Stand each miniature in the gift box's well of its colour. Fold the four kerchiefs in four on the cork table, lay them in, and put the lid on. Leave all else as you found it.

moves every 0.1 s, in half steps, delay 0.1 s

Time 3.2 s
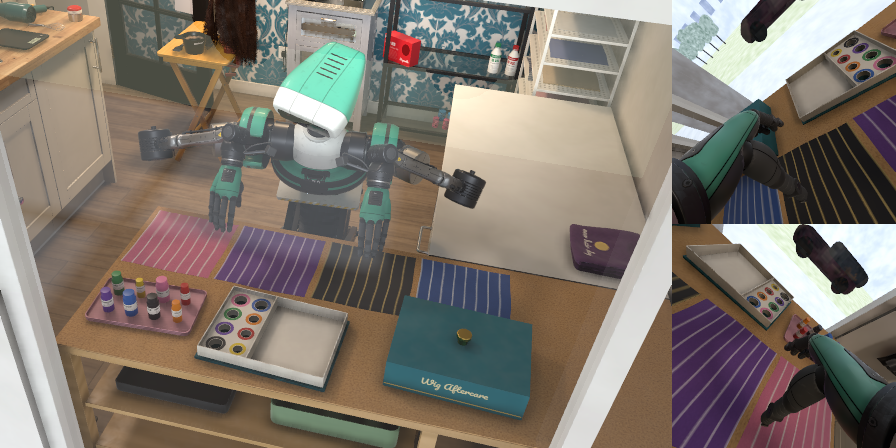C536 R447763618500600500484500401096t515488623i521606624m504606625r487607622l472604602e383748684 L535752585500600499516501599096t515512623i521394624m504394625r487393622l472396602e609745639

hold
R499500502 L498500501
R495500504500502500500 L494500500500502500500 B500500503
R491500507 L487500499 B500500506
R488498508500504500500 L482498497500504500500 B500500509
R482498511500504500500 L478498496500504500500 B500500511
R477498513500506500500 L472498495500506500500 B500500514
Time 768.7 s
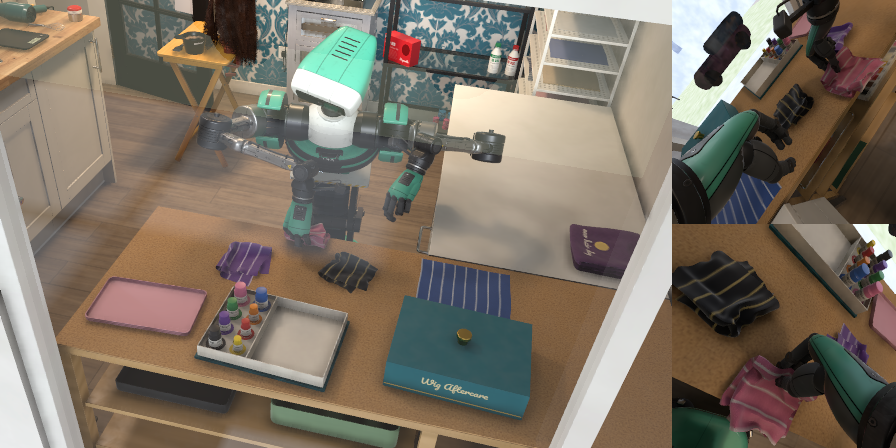C536 R498789626509592537478538410000t513540625i525549625m504551626r490543556l478541551e427733680 L560766634500600499562500578019t515470624i523437625m506436625r490460566l479461559e639746702

R490506457513500496500
R490504457513500496500
R491506461512500497500
R491504467510500497500
R493504475508500498500
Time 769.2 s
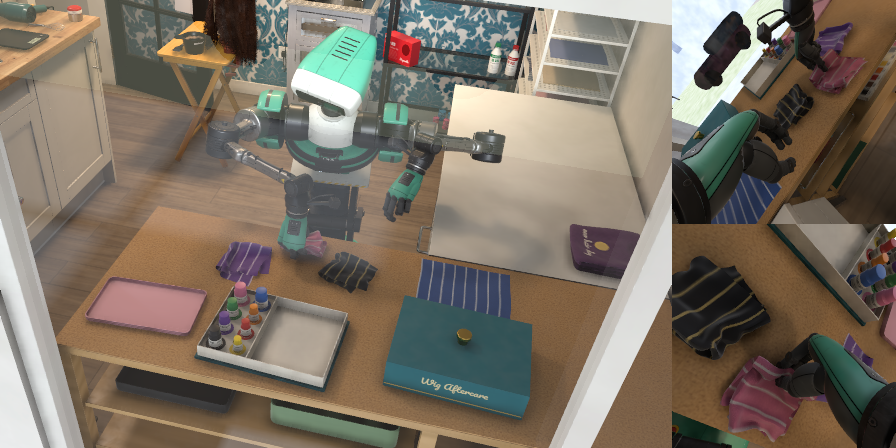C536 R496790616512587548479549416000t513540625i525549625m504551626r490543556l478541551e434737676 L560766634500600499562500578019t515470624i523437625m506436625r490460566l479461559e639746702

R495502483506500498500
hold
R499500498
hold
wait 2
R499498498492500502500t504519492i496492496m501492495
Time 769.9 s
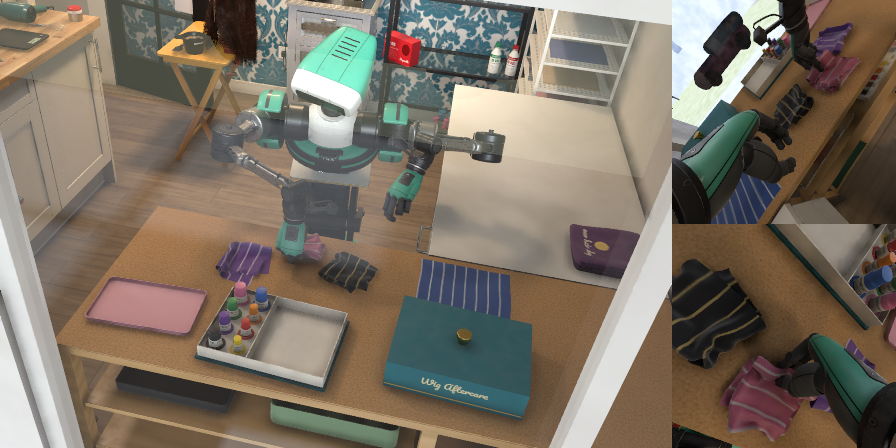C536 R495791613513585551480553417000t513540625i525549625m504551626r490543556l478541551e437739674 L560766634500600499562500578019t515470624i523437625m506436625r490460566l479461559e639746702

R499498496485500504500t503504497i499504500m502504498r500499502l500499501e490484507
R499496496481500505500t502486500i500518501m502517500r500498507l501498506
R499496496481500505500t502479500i500522500m502521500r500498506l501498505
R499498496480500503500t500478501i500519500m501519501
R499498496478500504500t500489500i499510499m501509500r500500502l500500502
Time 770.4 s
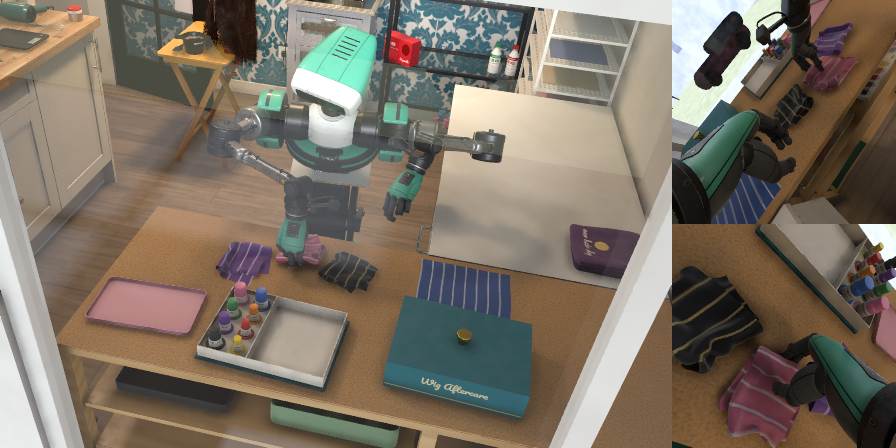C536 R495791612509591539478541411028t515526625i524568626m506569625r490540562l479539556e435736676 L560766634500600499562500578019t515470624i523437625m506436625r490460566l479461559e639746702

R499496496479502506500r500500502
R499496498479500506500r500500502l500500502
R499496498481500505500r500500502l500500502
R499496496480500503500r500500502
R498496494
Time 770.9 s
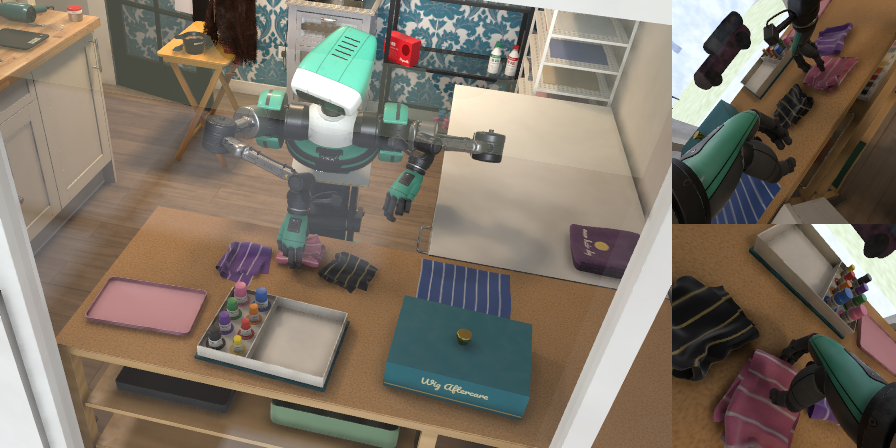C536 R494790610505597522476523406040t515519624i524574625m507575625r490540565l478539559e431734678 L560766634500600499562500578019t515470624i523437625m506436625r490460566l479461559e639746702

R498498492
R498500492
R500500494
hold
hold
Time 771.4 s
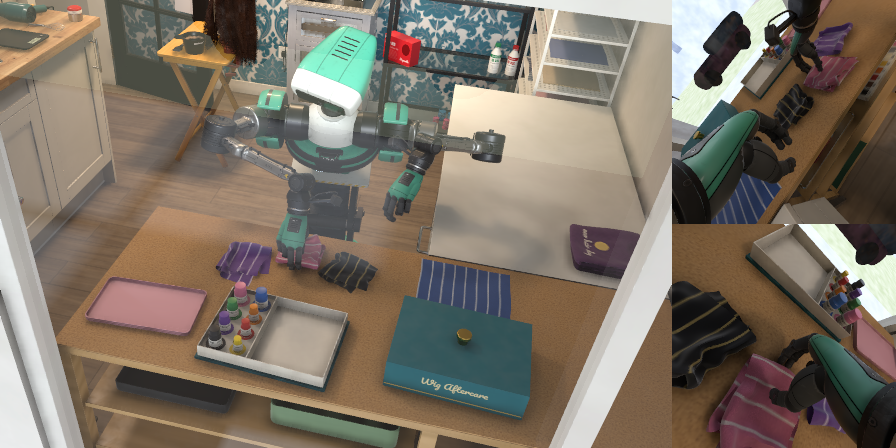C536 R494790608505598519476519405040t515519624i524574625m507575625r490540566l478539559e431734678 L560766634500600499562500578019t515470624i523437625m506436625r490460566l479461559e639746702

hold
R499492498498506501500
R498482494497512503500
R495472489495520504500
R494470487492526502500e518476499
R490474486492532502500
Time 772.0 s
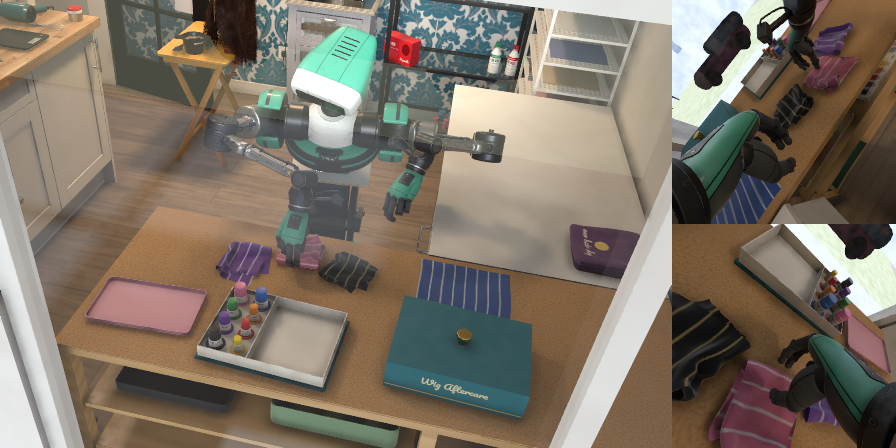C536 R493786606505599516467517407040t515519624i524574625m507575625r490540566l478539559e432732678 L560766634500600499562500578019t515470624i523437625m506436625r490460566l479461559e639746702

R489482489495532504500
R490492494499522502500
hold
hold
hold
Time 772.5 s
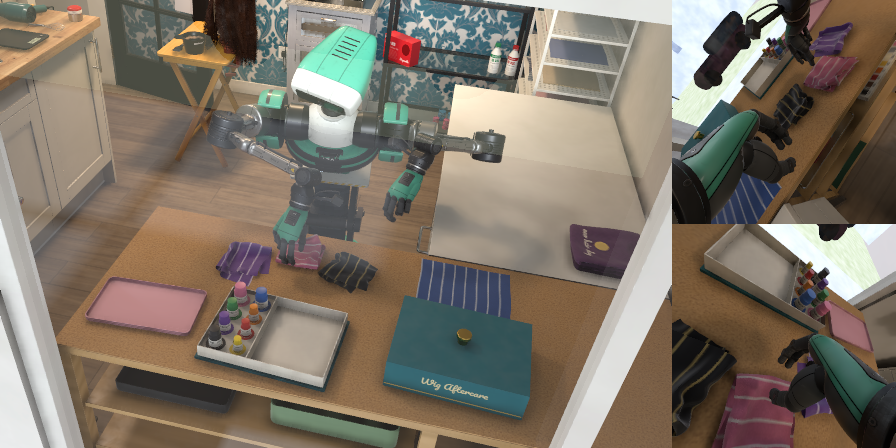C536 R491783604507599512450513414040t515519624i524574625m507575625r490540566l478539559e436729678 L560766634500600499562500578019t515470624i523437625m506436625r490460566l479461559e639746702

R496500499498514501500t500505500i500496500m500495500
R489500497497530503500
R484500494497540503500t500505500i500496500m500495500
R484498494499540502500t500505500i500496500m500496500
R484500494499540502500t500502500i500499500m500499500
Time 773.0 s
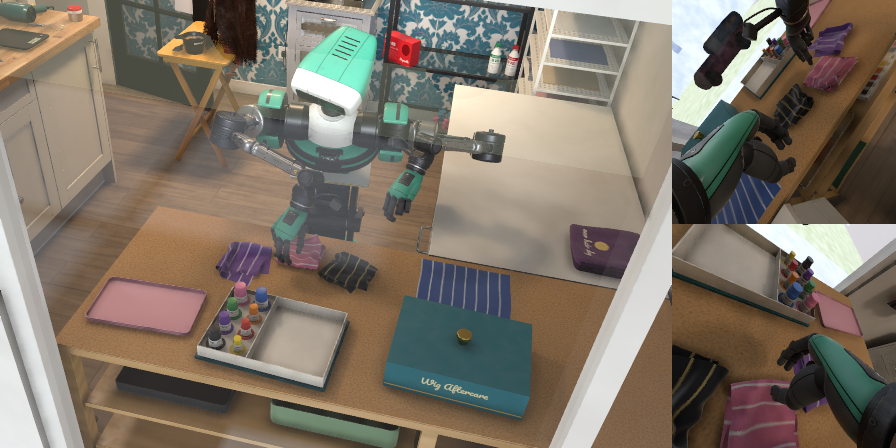C536 R489783603507599508434511426030t515524624i524570625m507569625r490540566l478539559e438729677 L560766634500600499562500578019t515470624i523437625m506436625r490460566l479461559e639746702

R482502495497540503500t500506499i500497500m500497499r500500499l501500499
R482502495497538503500t500501500i500501500m500499500r499500500l501500500e523498494
R482502495497538503500t500505499i500498500m500497500r500500499e525498493
R482500495499540502500t500498500m500500501r500500501l500500501e527502493
R482502495499540502500e526508491
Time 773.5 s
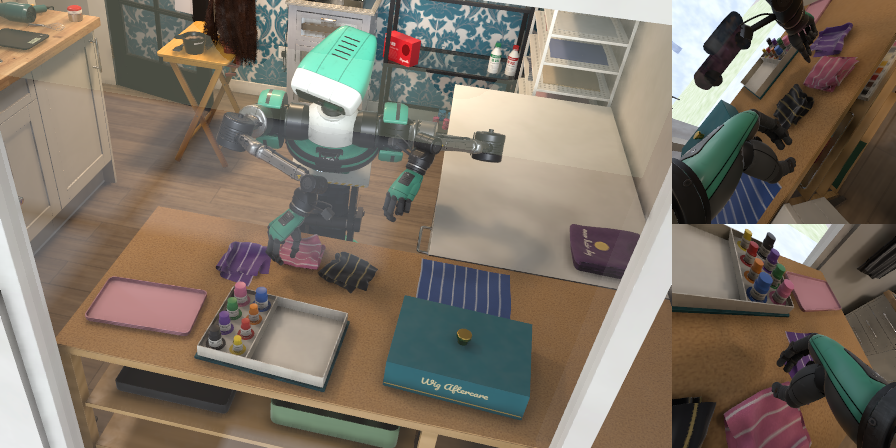C536 R485784602507600503413508452022t515529624i524568625m507566625r490540565l479539559e444729675 L560766634500600499562500578019t515470624i523437625m506436625r490460566l479461559e639746702

R481500493497540503500m500501500e528508490
R483502492497538503500e527508493
R484500494497538503500
R484502496499538502500
R486502495499540502500
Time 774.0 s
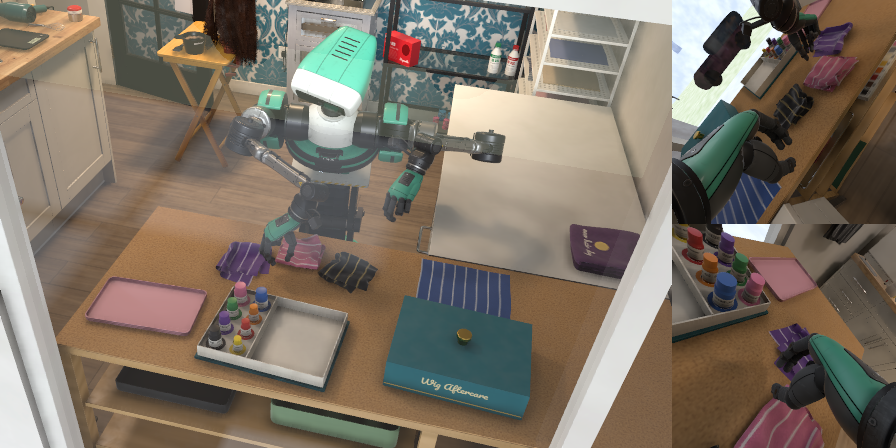C536 R481784600506600499401506484025t515527624i524566625m507567625r490540566l479539560e450731673 L560766634500600499562500578019t515470624i523437625m506436625r490460566l479461559e639746702

R488504495499540502500
R487512497499536502500
R484518496499530502500
R487526497498524501500
R492526500498520501500
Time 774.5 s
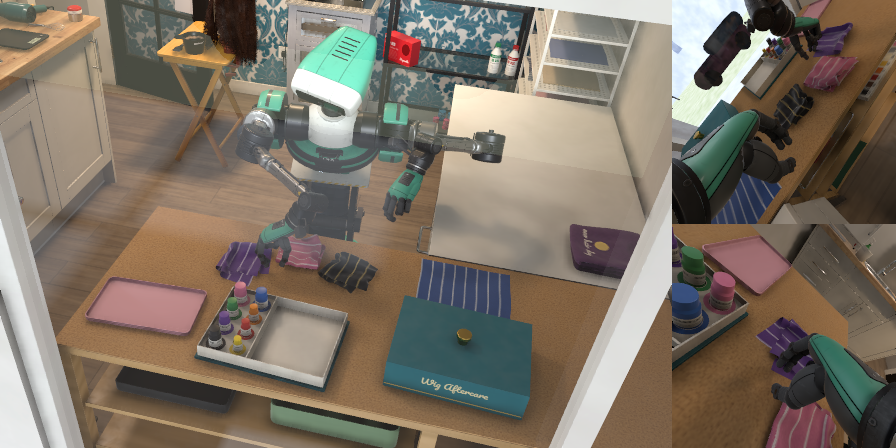C536 R477787599504600496401504514025t515527624i524566625m507567625r490540566l479539560e457736671 L560766634500600499562500578019t515470624i523437625m506436625r490460566l479461559e639746702

R496522501500516500500
R498516501500510500500
hold
R500502500500502500500
hold
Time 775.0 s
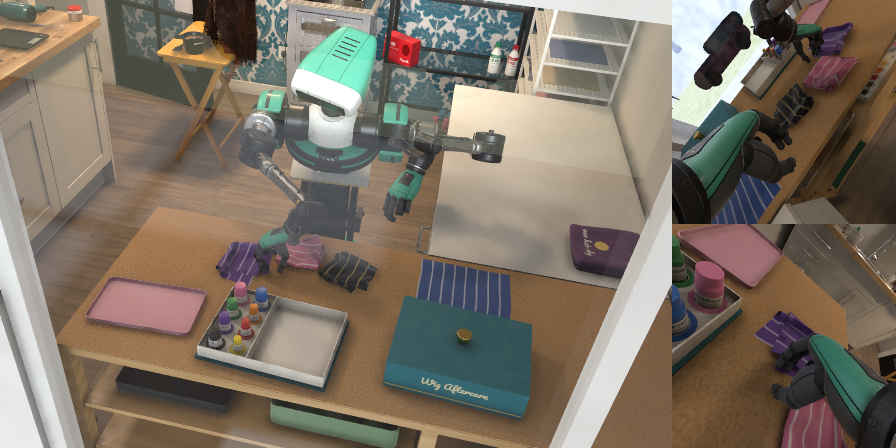C536 R476792599504600496403505524025t515526624i524566625m507567625r490540566l479539560e460740670 L560766634500600499562500578019t515470624i523437625m506436625r490460566l479461559e639746702

R501500502
hold
hold
hold
R494500502501500502500
R490500503
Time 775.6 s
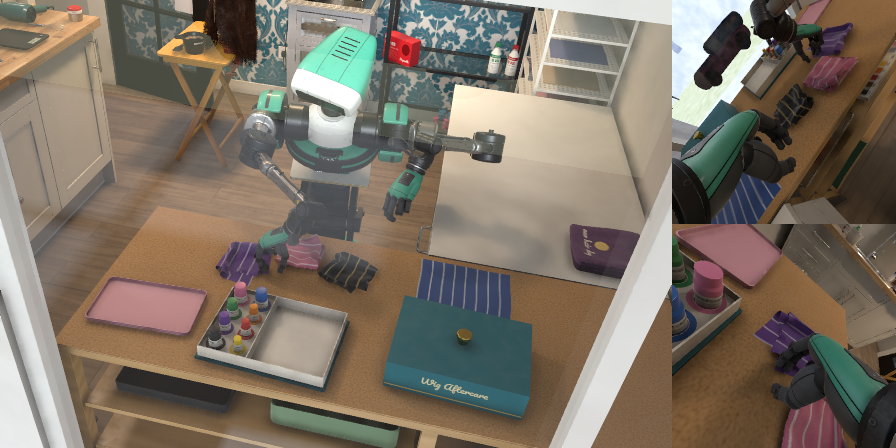C536 R476792599504600496403505525025t515526624i524566625m507567625r490540566l479539560e460740670 L560766634500600499562500578019t515470624i523437625m506436625r490460566l479461559e639746702

R488500503501500504500
R488500503
R488500503501500504500
R487500504501500504500
R487500504501500504500
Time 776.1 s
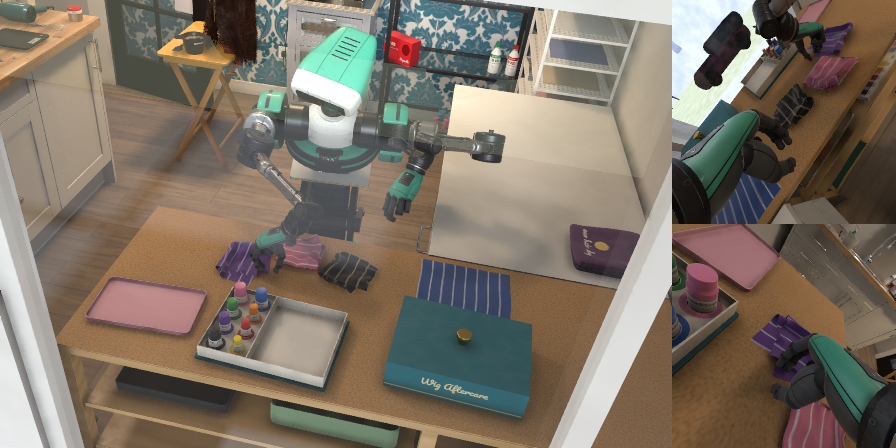C536 R473792599501600496403501525025t515526624i524566625m507567625r490540566l479539560e458740670 L560766634500600499562500578019t515470624i523437625m506436625r490460566l479461559e639746702

R487500504501500504500
R488500503
R490500503501500504500
R492500502
hold
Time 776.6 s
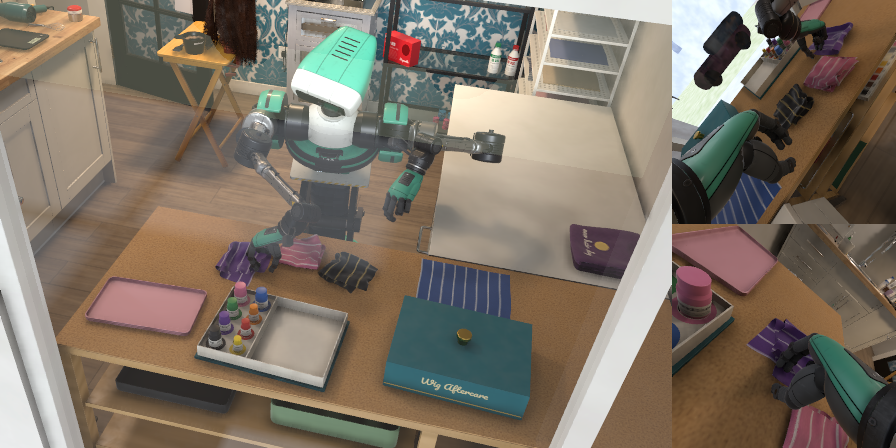C536 R470792600497600497403498525025t515526624i524566625m507567625r490540566l479539560e456740670 L560766634500600499562500578019t515470624i523437625m506436625r490460566l479461559e639746702

hold
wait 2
R499500502
R495500505e491490505
hold
hold
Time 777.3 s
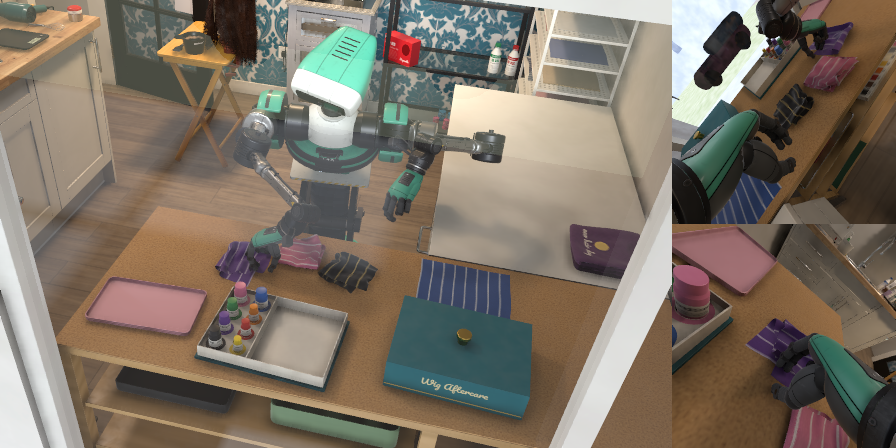C536 R470792601497600497403498525025t515526624i524566625m507566625r490540566l479539560e456739670 L560766634500600499562500578019t515470624i523437625m506436625r490460566l479461559e639746702

hold
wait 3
R501500502
R500502500
hold
R500502500
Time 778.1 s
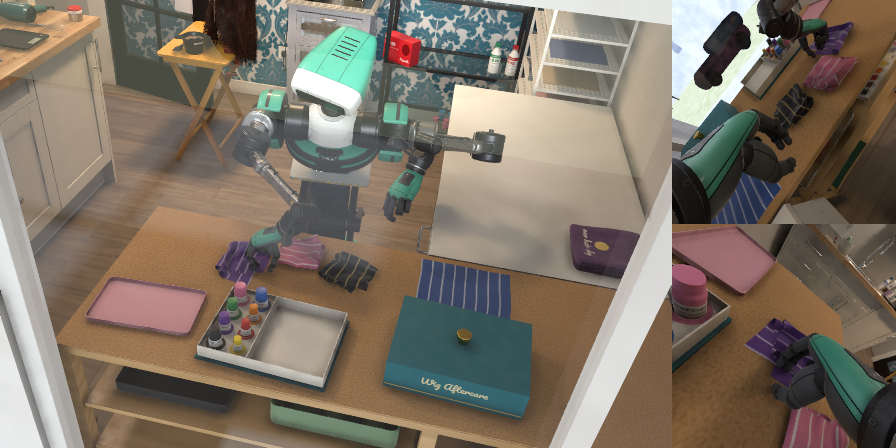C536 R469792601497600497403498525025t515526624i524566625m507566625r490540566l479539560e455739671 L560766634500600499562500578019t515470624i523437625m506436625r490460566l479461559e639746702

hold
hold
R500492500
R498486501m499501500
R492484502
R487488504
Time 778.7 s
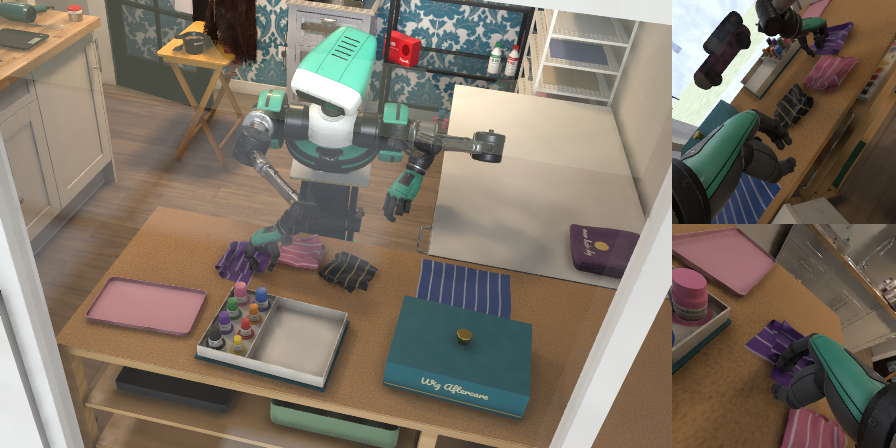C536 R469791601497600497403498525025t515527624i524566625m506567625r490540566l479539560e455738671 L560766634500600499562500578019t515470624i523437625m506436625r490460566l479461559e639746702

R485496504499500504500
R484502502502500506500m501500500
R490508501502500506500
R496510499
R500508500
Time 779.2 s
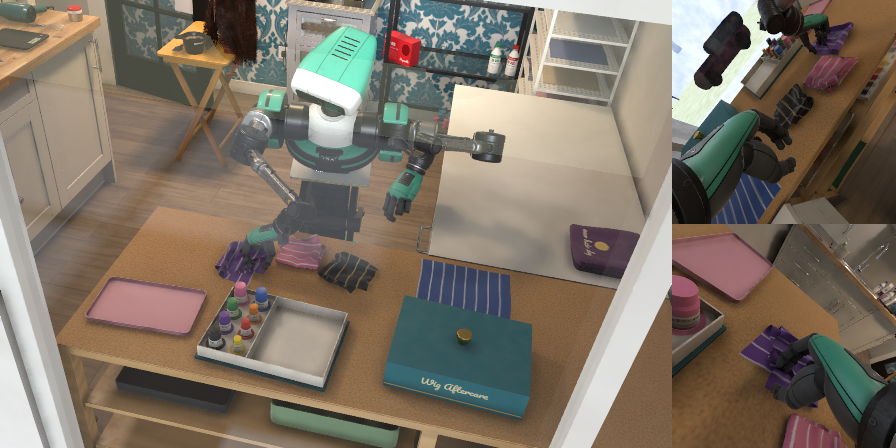C536 R466791601494600498403495525025t515527624i524566625m507567625r490540566l479539560e453738671 L560766634500600499562500578019t515470624i523437625m506436625r490460566l479461559e639746702

hold
hold
R500500500
R500502500
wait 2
R499500502t500502500i500499500m500499500r500500499
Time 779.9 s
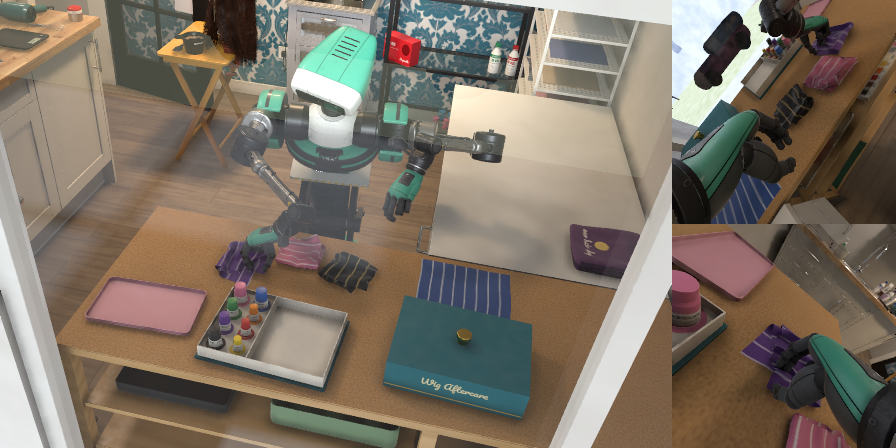C536 R466792601494600498403495525025t515527624i524566625m507567625r490540566l479539560e454739671 L560766634500600499562500578019t515470624i523437625m506436625r490460566l479461559e639746702

Rt500507499i500497500m499497499r500500497l500500498
R500500500t500508498i500497499m499496499l501500497
Rt500506499i500497499r500500497
R500500500t500504499i500497499m500497499r500500497l501500497
Rt501506499i499496500m500496499r500500497
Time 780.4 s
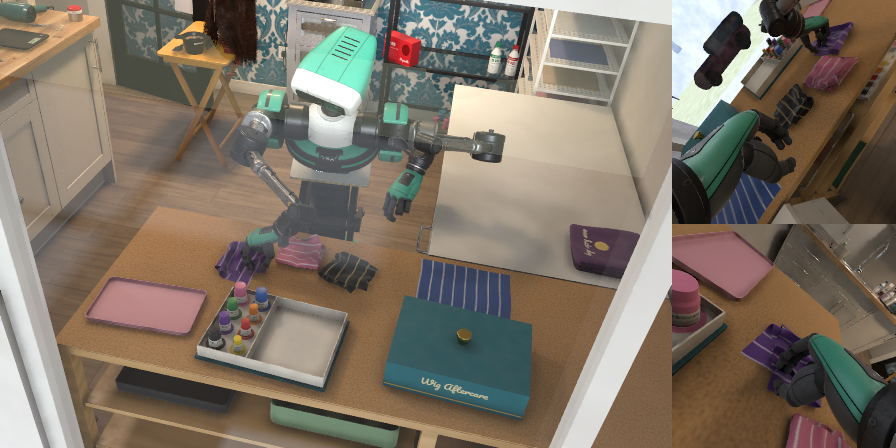C536 R466792601494600498403495525014t515534623i524563624m506564624r490540563l479539557e454739671 L560766634500600499562500578019t515470624i523437625m506436625r490460566l479461559e639746702

R496500501t500497502i500501501m501499501r500500504l500500503
R494500502t499498502i500499501m500498502
R494500502t499499502i501498501m500498502
R495500504t500503501m500496501
Rt500505500i500495500m500495500
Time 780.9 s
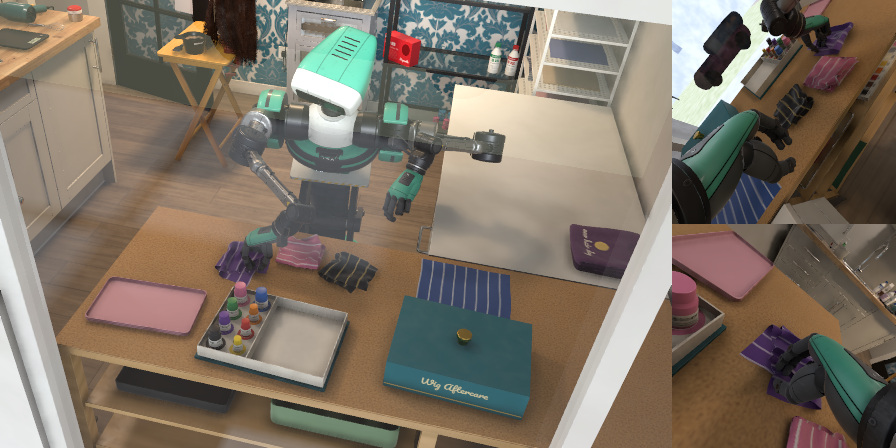C536 R465792601494600498403495525011t515534624i524560625m506560625r490540566l479539559e453739671 L560766634500600499562500578019t515470624i523437625m506436625r490460566l479461559e639746702

R494502502t500506500i500494500m500495500
R494502502t500507500m500494500
R494502502t500506500i500494500m500495500
Rt500508499i500494500m500494500
Rt500506499i500493499m500494500
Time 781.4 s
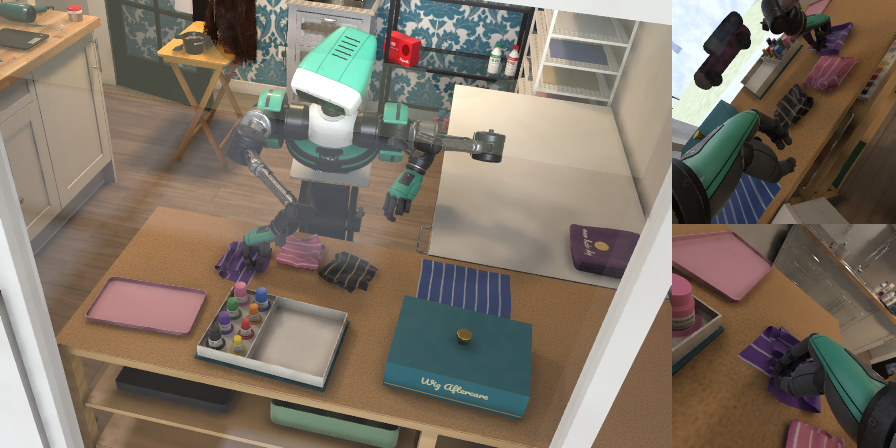C536 R464792602494600498403495525000t515539626i524554626m506553626r490540566l479539559e451738671 L560766634500600499562500578019t515470624i523437625m506436625r490460566l479461559e639746702

R498504501t500508497i499496498m500497498
Rt501515496i498495498m499494497r500500498l500500498
Rt501520494i497493498m499493496r500500497
Rm499492496l501500497
Rr500500497
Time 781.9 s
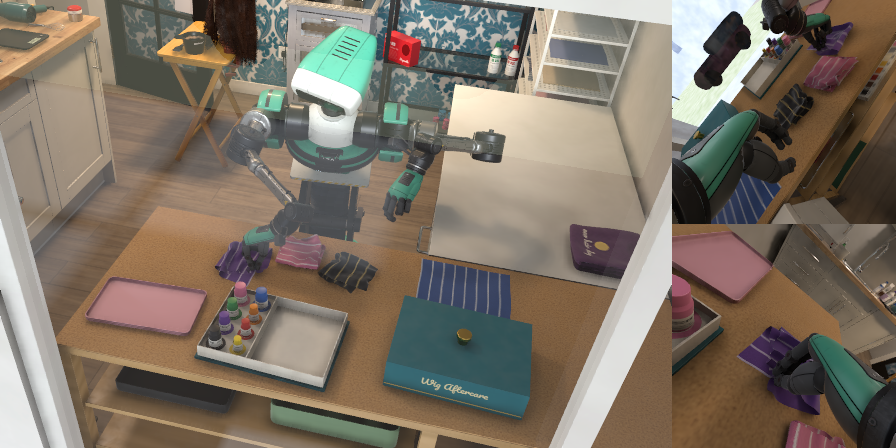C536 R464792602494600498403495525000t515540626i524550626m506551626r490540564l479539558e451738671 L560766634500600499562500578019t515470624i523437625m506436625r490460566l479461559e639746702

Rt502520493i498493497m500491496r500500497l501500498
Rr500500497l500500498
Ri498493497m499491496r500500497l500500498
Rr500500497l500500498
R498502501t502526490i497491496m498489494l500501498
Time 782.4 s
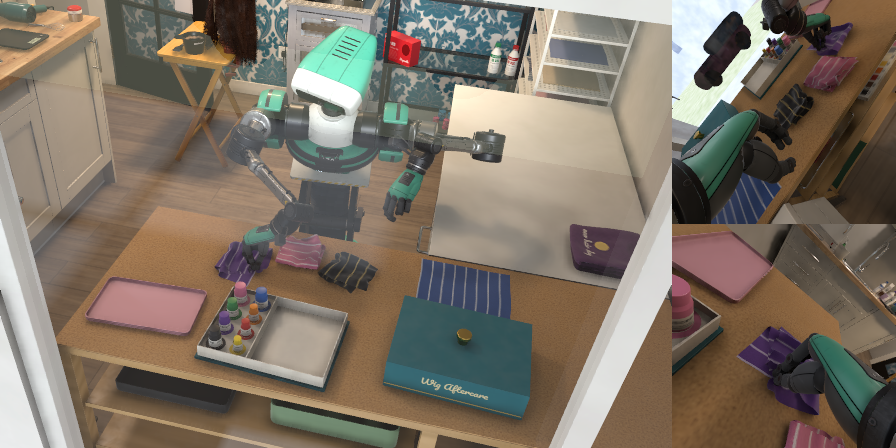C536 R464792602494600498403495525000t515540626i524547625m507550626r491540560l479539555e451738671 L560766634500600499562500578019t515470624i523437625m506436625r490460566l479461559e639746702

R498498501t502528490i497491496m499488494r500501498l500501498
R498494501
R498488501r499501499l500501499
R500484500r499501499l500501499
R500480500
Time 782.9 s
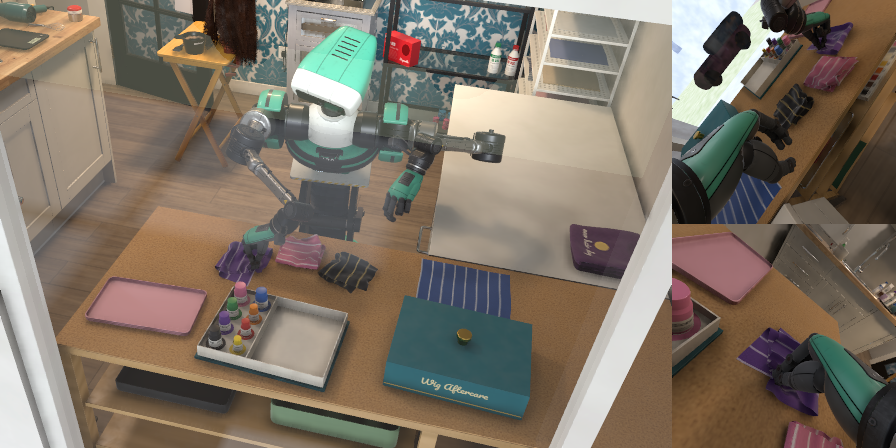C536 R463791602494600498403495525000t514541626i524546624m503544624r490541557l479541552e451738671 L560766634500600499562500578019t515470624i523437625m506436625r490460566l479461559e639746702

R500480500r500501499l500501499
R500484500r500501499
R501488502r500502499
hold
hold
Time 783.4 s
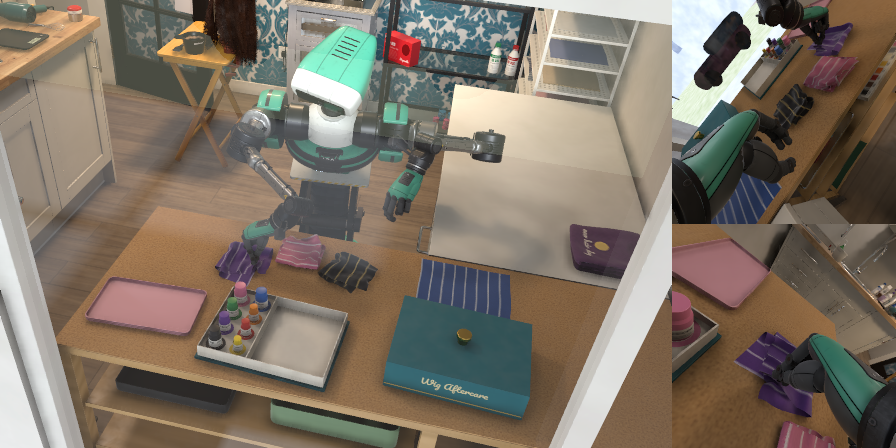C536 R464787602494600498403495524000t514547625i524545624m503543623r490542556l478542551e451736672 L560766634500600499562500578019t515470624i523437625m506436625r490460566l479461559e639746702

Rt501496500i500505502m503507502r500499504l501498503
Rr500498506l501498505
Rt501496500r500498507l501498506
Rt499496500m501504502r500499505l500499505
Rm500504502r500499503
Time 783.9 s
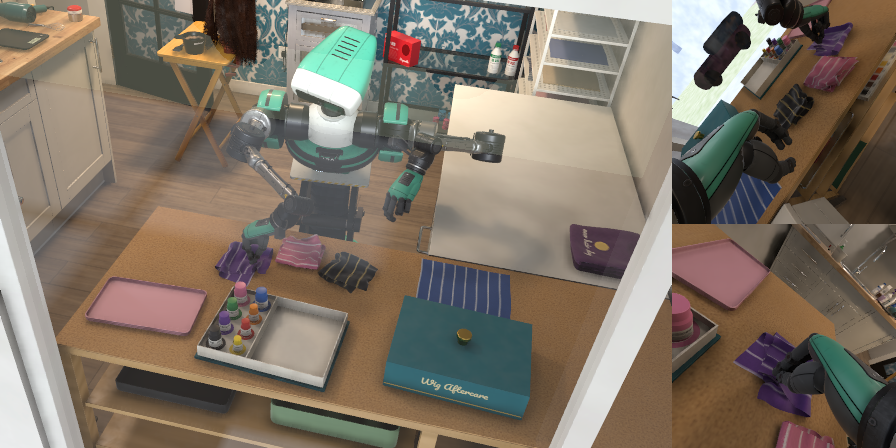C536 R463787602494600498403495525000t516547624i525550626m506546624r490541562l479540555e451736672 L560766634500600499562500578019t515470624i523437625m506436625r490460566l479461559e639746702

Rt498497500i500501500
Rt498498500i501500500m499504502
Ri501501500m499505502
Rt498497500
hold
Rt499498500m499505503r500500499l500500499
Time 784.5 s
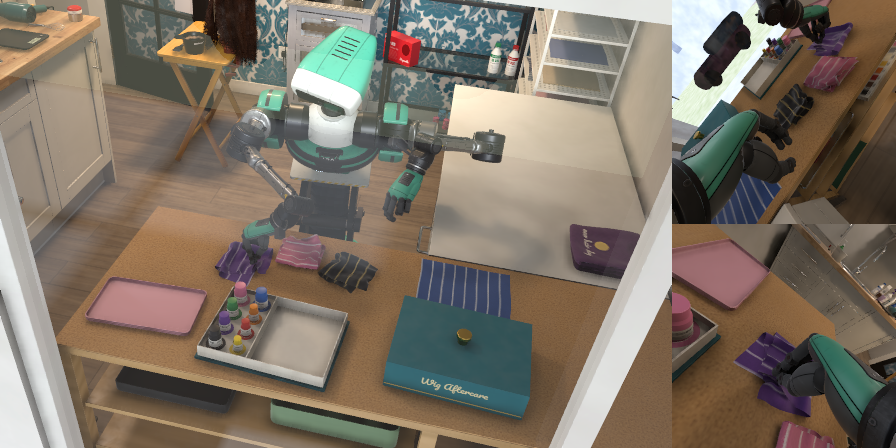C536 R463787602494600498403495525000t515546622i525549625m505546623r490540565l479539558e451736672 L560766634500600499562500578019t515470624i523437625m506436625r490460566l479461559e639746702

Rt499499499r500501498l500500498
R506498498499500496500t499497499i502504501m498506503r500500498
R523496494497500490500t499490501i503508502m499511504r500500501l501500500
R537498492496500487500t499481502i503514502m499520504r500500502l501500502
R539504491497500490500t500479501i502518502m500519502r500500502l500500502
R529510494t500486500i501514500m501513500r500500502l500500502
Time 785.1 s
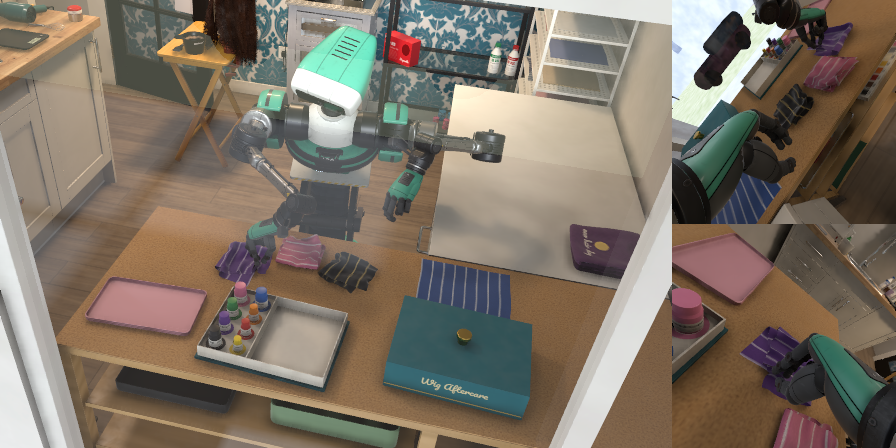C536 R469786601500600496403501525010t514533623i526555627m503561627r490541564l479539558e453736671 L560766634500600499562500578019t515470624i523437625m506436625r490460566l479461559e639746702

R522514496t500494500i499508498m501506499
R514516498i499506499m501501499
R504514499t501501501i499504500m501500499e504500501
R494510502i499502500m501499500
R488504503m501499500
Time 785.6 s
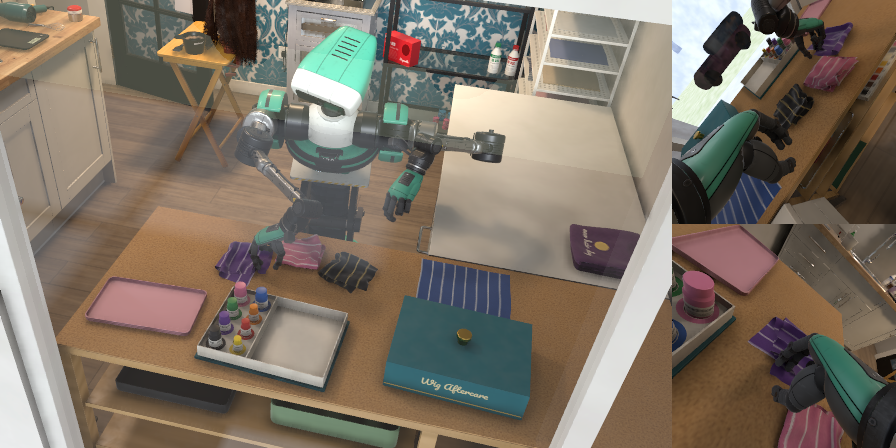C536 R472790600501600496403502525030t514524623i526569626m505569626r490540566l479539560e457738671 L560766634500600499562500578019t515470624i523437625m506436625r490460566l479461559e639746702

R485500504
R480500503i499500499
R479500506t500501500i499499499m501499499
R481502505
R487502504
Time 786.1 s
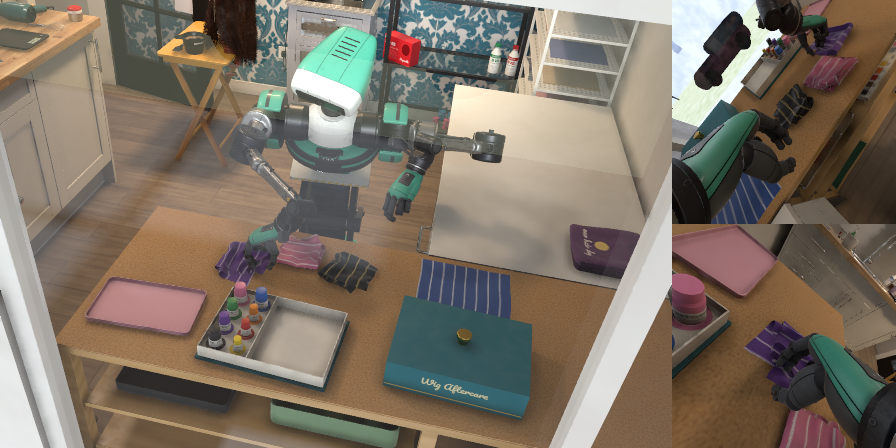C536 R468790601501600496403502525028t515525624i524568625m506568625r490540566l479539560e453737671 L560766634500600499562500578019t515470624i523437625m506436625r490460566l479461559e639746702

R492504502
hold
hold
hold
R500500500503500510500
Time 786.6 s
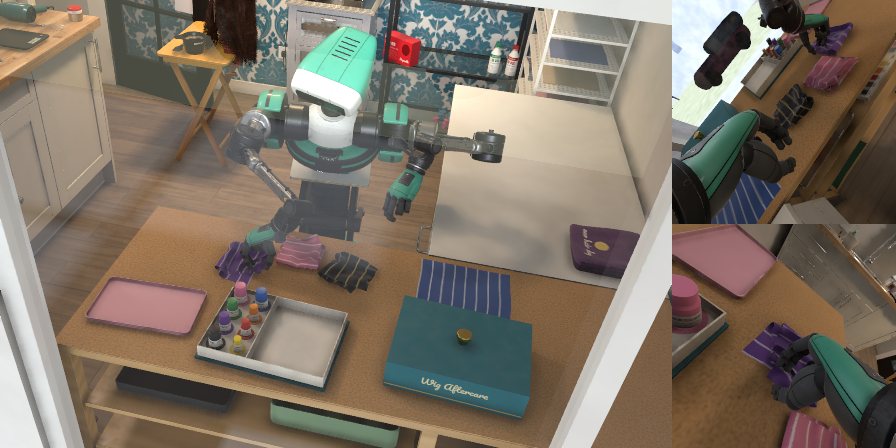C536 R467791601501600496403502525027t515526624i524568625m506567625r490540566l479539560e451737671 L560766634500600499562500578019t515470624i523437625m506436625r490460566l479461559e639746702

R500502500505500517500
R502504499506500521500
R502504499505500517500
hold
hold
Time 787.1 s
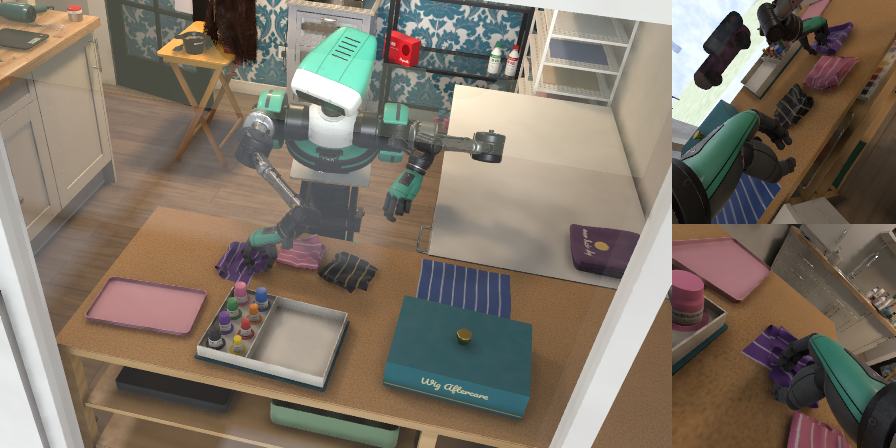C536 R466792601488599500404488525027t515526624i524568625m506567625r490540566l479539560e457740670 L560766634500600499562500578019t515470624i523437625m506436625r490460566l479461559e639746702

hold
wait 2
R502502499t500503500i500496500m500496500
R504504499499500498500
R504504501499500496500i500496500m500496500
R504504501498500494500t500503500i500496500m500496500
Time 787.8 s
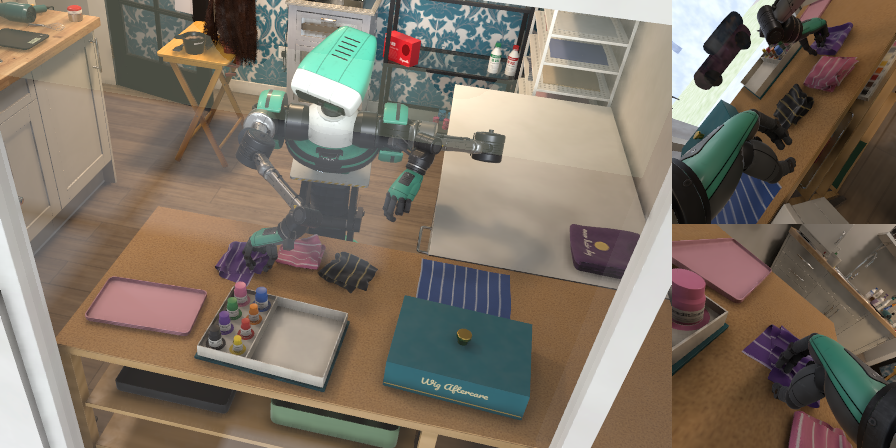C536 R467792601488599499404489525021t515528624i524564625m506564625r490540566l479539560e458740670 L560766634500600499562500578019t515470624i523437625m506436625r490460566l479461559e639746702

R504502499498500492500t500502501
R506502498498500492500t500502501
R506504498498500492500t500502500
R506504500498498494500t500503499i499497499m500497499
R506504498498498494500t501508498i499494499m500495499r500500497l500500498
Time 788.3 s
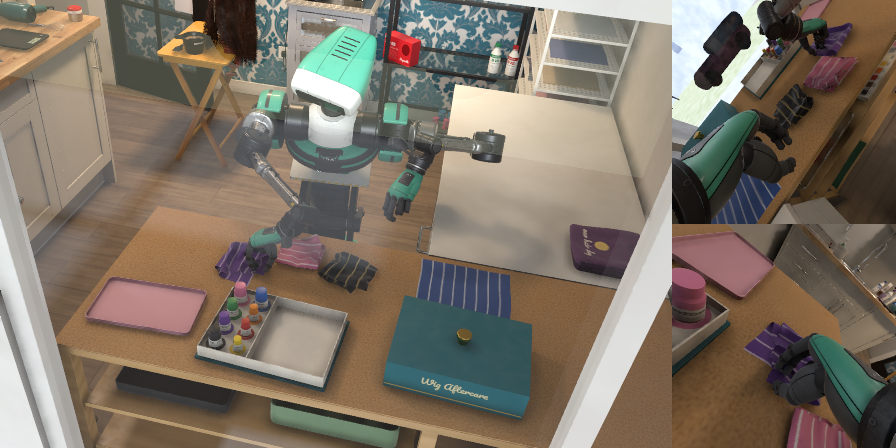C536 R468792601494600498403495525014t515532624i524562625m506561625r490540566l479539560e456740670 L560766634500600499562500578019t515470624i523437625m506436625r490460566l479461559e639746702

R504504499t501511497i499492498m500494498l501500497
Rr500500497
Rt500504499r500500497l501501497
Rt499498500i500500501m500499500r500500497
Rt499497501m500500501r500500497l500500498
